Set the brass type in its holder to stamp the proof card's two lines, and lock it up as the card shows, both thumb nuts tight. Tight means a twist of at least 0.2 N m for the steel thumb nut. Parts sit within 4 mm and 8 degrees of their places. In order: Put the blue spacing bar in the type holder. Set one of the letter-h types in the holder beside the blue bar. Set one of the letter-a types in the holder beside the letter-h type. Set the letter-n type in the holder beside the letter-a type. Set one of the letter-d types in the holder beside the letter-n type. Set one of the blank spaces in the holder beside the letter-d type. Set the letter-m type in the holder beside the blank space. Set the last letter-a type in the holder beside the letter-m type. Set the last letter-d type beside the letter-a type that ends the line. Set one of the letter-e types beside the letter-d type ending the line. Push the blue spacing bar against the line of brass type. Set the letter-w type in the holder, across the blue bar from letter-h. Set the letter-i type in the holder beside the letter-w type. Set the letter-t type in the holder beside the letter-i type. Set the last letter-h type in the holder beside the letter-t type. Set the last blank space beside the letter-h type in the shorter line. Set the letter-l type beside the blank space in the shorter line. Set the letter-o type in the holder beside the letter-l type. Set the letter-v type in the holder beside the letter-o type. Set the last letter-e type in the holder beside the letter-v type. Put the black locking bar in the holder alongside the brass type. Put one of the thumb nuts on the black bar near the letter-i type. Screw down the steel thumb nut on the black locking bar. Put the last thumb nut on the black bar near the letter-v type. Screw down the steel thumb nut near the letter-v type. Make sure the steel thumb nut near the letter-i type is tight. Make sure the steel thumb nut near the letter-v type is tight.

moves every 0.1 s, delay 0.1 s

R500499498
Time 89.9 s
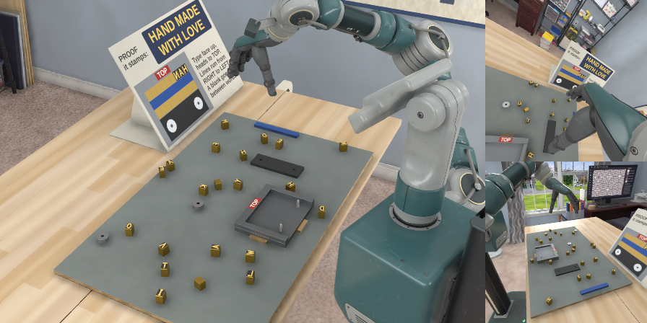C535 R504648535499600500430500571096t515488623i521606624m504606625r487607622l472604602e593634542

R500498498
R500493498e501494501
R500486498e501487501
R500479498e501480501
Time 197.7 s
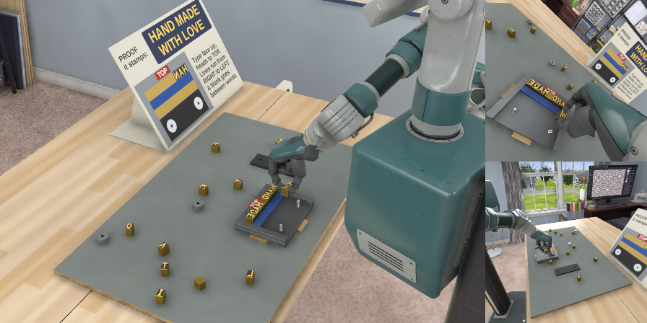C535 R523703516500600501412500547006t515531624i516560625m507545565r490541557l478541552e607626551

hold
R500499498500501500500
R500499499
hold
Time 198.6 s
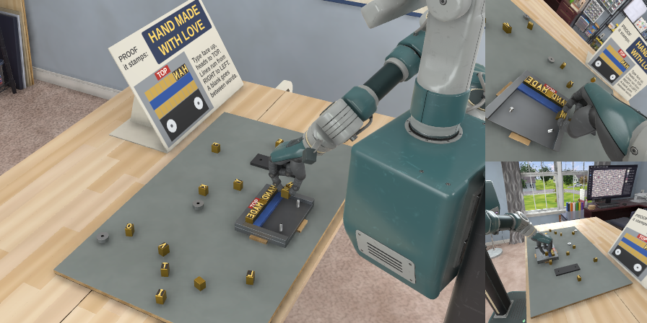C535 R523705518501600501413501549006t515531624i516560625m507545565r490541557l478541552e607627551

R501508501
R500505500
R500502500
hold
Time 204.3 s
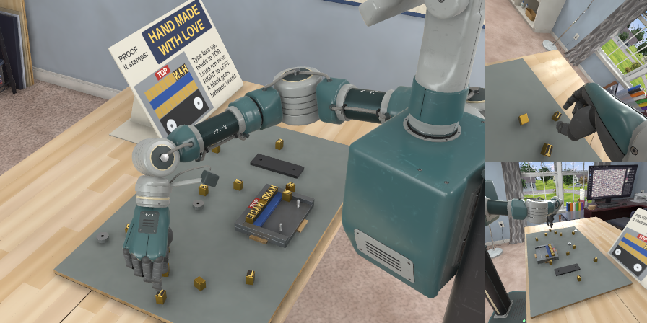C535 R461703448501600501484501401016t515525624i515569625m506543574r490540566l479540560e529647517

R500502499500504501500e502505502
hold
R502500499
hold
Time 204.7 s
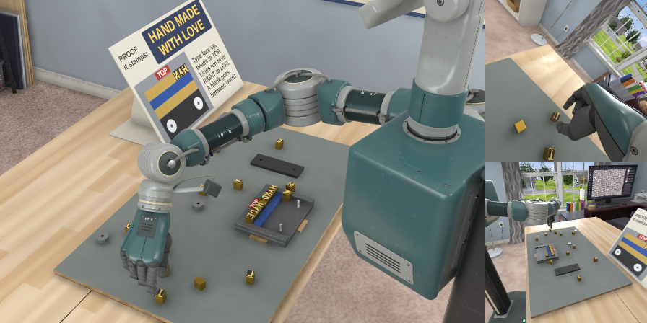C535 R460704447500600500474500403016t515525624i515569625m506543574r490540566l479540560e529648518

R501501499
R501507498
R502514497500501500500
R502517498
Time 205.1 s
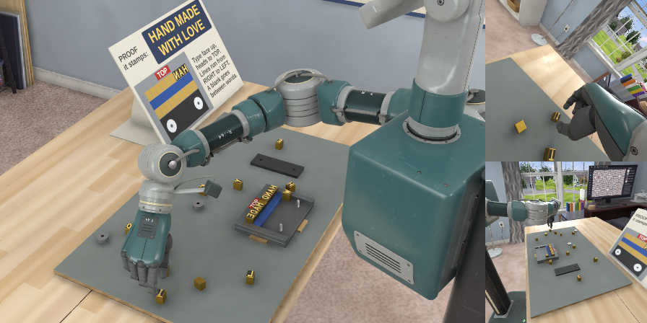C535 R460705447500600500475500403016t515525624i515569625m506543574r490540566l479540560e530649518

R501515499e503515498
R501509499
hold
hold
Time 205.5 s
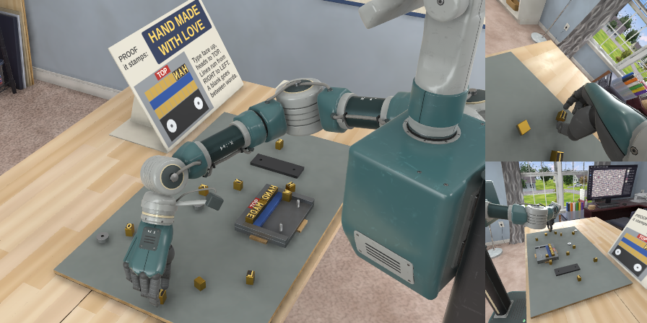C535 R461712446500600500474500404016t515525624i515569625m506543574r490540566l479540560e530654517

Rt501503500i500497500
Rt500505500i500495500
Rt500505500i500495500
Rt500505500i500495500
Rt500504500i500495500
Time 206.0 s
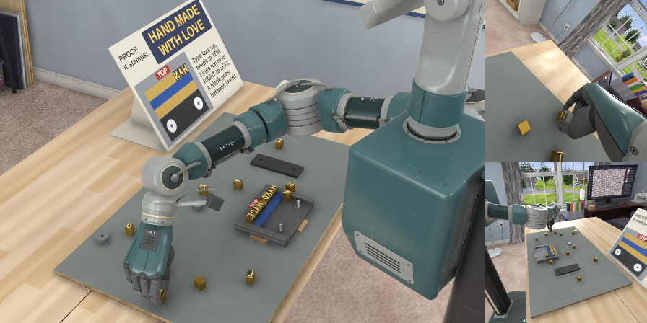C535 R461711446500600500474500404010t515529624i515565626m506543574r490540566l479540560e530653517

Rt500501500i500498500
Rt500504498i500495498m500500499r500500499l500500499
Rt501506498i501494498m500500497r500500497l500500497
Rt501509498i501493498
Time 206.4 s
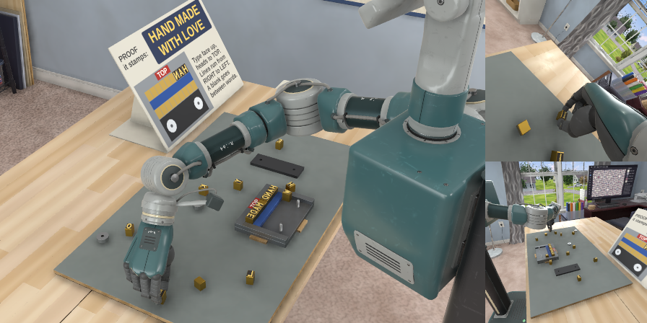C535 R461711446500600500474500404007t515531625i515562626m506543574r490540566l479540560e530653517

Rm500500497r500500497
Rm500500497r500500497l501501498
Rt500507498m500500497l501501498
Ri501493498m500500497r500500497l500501498
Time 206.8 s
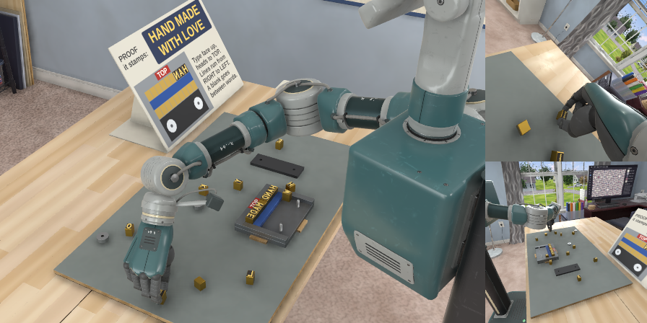C535 R461711446500600500474500404005t515533624i516561625m506544570r490540562l479540556e530653517

hold
Rm500500497r500501498l500500498
R501500500
hold
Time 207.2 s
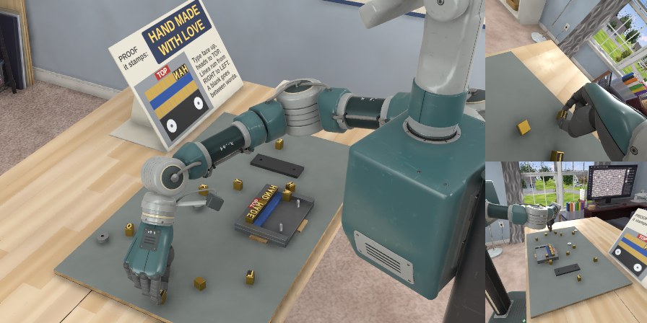C535 R461711446500600500474500404005t515533624i516561625m506544567r490540559l478541554e530653517

Rm500501498r500501499l500501499
hold
hold
R501487499r499501499
R502474501500499500500
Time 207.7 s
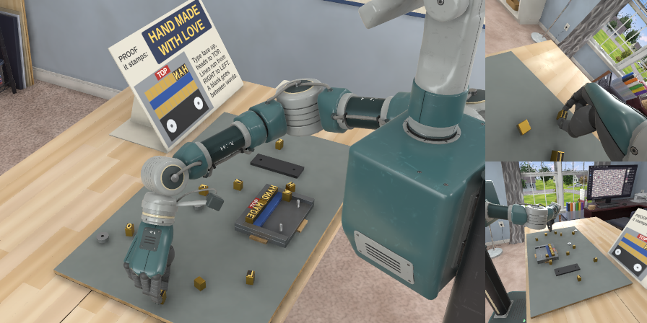C535 R461712446500600500474500404005t515533624i516561625m506545565r490541558l478542553e530653517

R511467512500492500500
R523472524500484500500
R532481534500479500500
R536491539499477500500
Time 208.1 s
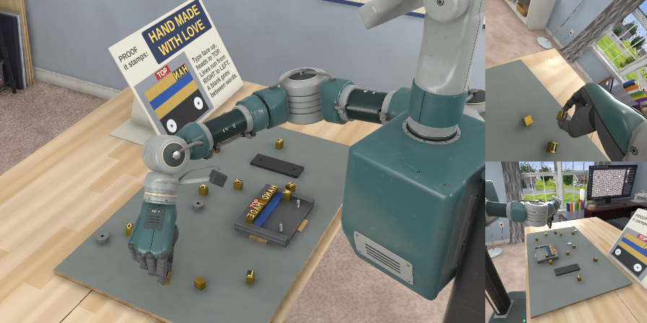C535 R465701451500600500484500401005t515533624i516561625m506545564r489542557l478542552e533648522

R538498541499477499500
R539500541499477499500
R539500541500477499500
R538500541500477499500
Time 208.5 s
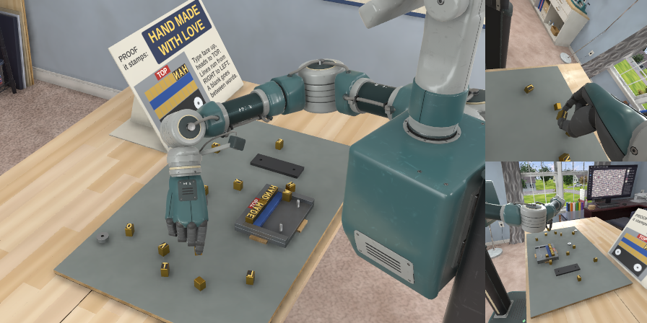C535 R479698468499600499516499401005t515533624i516561625m506545564r489542557l478542552e543649532

R538500541500477499500
R538500541500477499500
R538500541499477499500
R538500540499477498500
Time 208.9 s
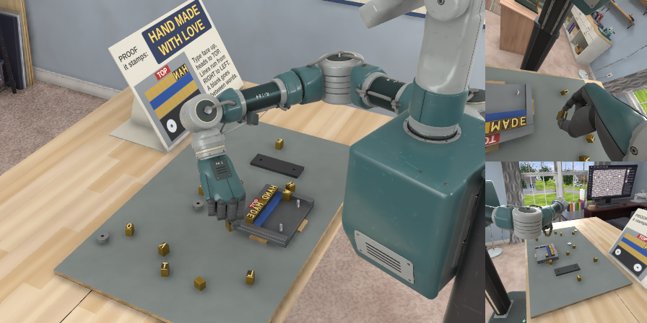C535 R495698485499600499546499411005t515533624i516561625m506545564r489542557l478542552e554648539

R537500540500478498500
R537500540500477499500e525488513
R537504540500477499500e525478513
R535508538500478498500e520477510
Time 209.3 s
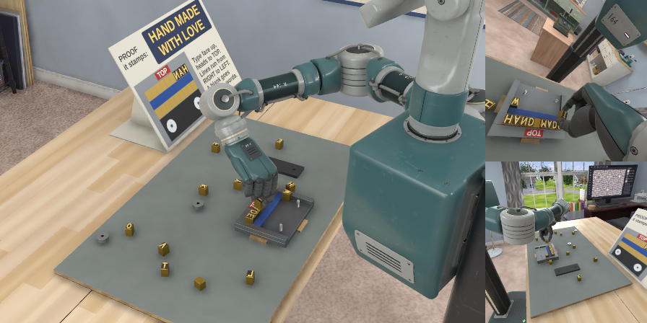C535 R510698502500600498571498430005t515533624i516561625m506545564r489542557l478542552e564645545

R525514527500482498500e513483506
R514517514500487499500e504490502
R506512505e499495500
R502505501t502506498
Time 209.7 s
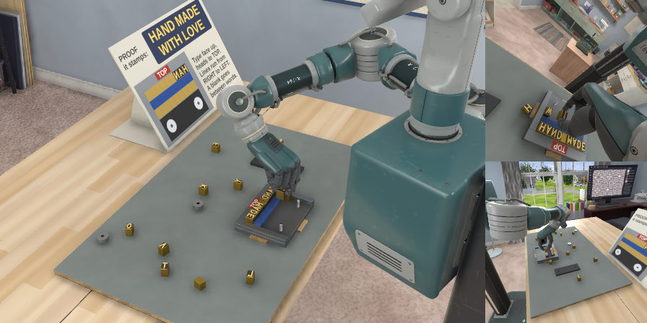C535 R521703513501600497586497450005t515533624i516561625m506545564r489542557l478542552e570638548

R500500499501499500500
hold
R501500499
R503504501500500499500
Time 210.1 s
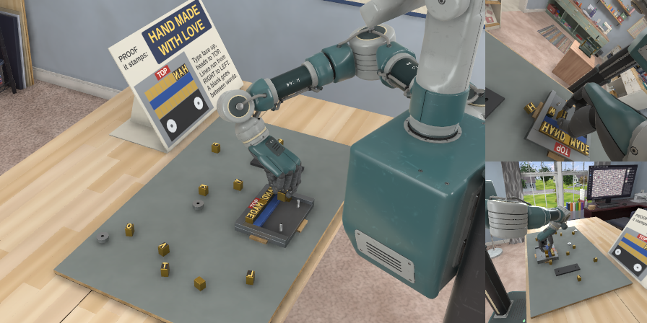C535 R521705514502600498588498452006t516532624i516561625m506545564r489542557l478542552e570638548

R504508503500499499500
R503509503
R502507501
R501504500
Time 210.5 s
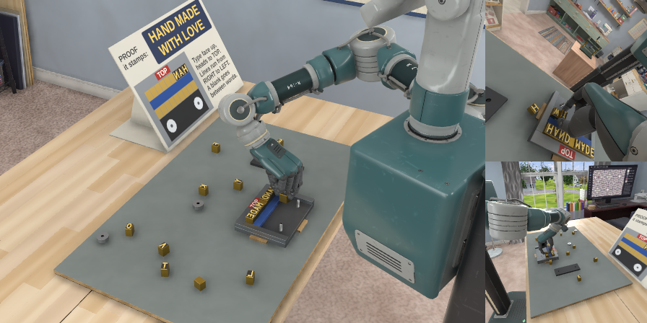C535 R522707515503600498588497453006t516532624i516561625m506545564r489542557l478542552e570639548

R501502501
hold
hold
hold
